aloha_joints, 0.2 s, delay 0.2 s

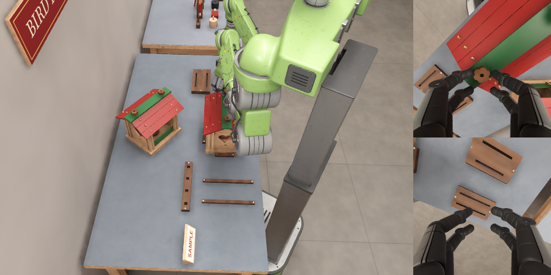R joints 30 9 31 75 115 154 119, 476 -426 200, 0 0 -100, 84 -55 0, 32, tips 18 -24 146, 18 24 146, -18 24 147, -18 -24 146. L joints -51 -16 85 35 48 -132 -1, 350 -137 231, 0 0 -100, 19 98 0, 32, tips 18 24 147, 18 -24 146, -18 -24 146, -18 24 147. Torso joints 842. Base. Camera -148 843 1254, 32 -54 -78, -85 -52 1
[-0.895, -0.280, 1.488, 0.619, 0.844, -2.309, -0.016, 0.25, 0.018, 0.024, 0.147, 0.018, -0.024, 0.146, -0.018, -0.024, 0.146, -0.018, 0.024, 0.147, 0.522, 0.162, 0.539, 1.304, 2.007, 2.679, 2.070, 0.26, 0.018, -0.024, 0.146, 0.018, 0.024, 0.146, -0.018, 0.024, 0.147, -0.018, -0.024, 0.146, 0.842, 0.000, 0.000, 0.000]

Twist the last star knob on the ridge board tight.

[-0.880, -0.354, 1.517, 0.681, 0.869, -2.343, 0.934, 0.25, 0.018, 0.024, 0.146, 0.018, -0.024, 0.146, -0.018, -0.024, 0.146, -0.018, 0.024, 0.146, 0.522, 0.159, 0.550, 1.300, 1.999, 2.688, 2.062, 0.26, 0.018, -0.024, 0.147, 0.018, 0.024, 0.146, -0.018, 0.024, 0.146, -0.018, -0.023, 0.146, 0.840, 0.000, 0.000, 0.000]
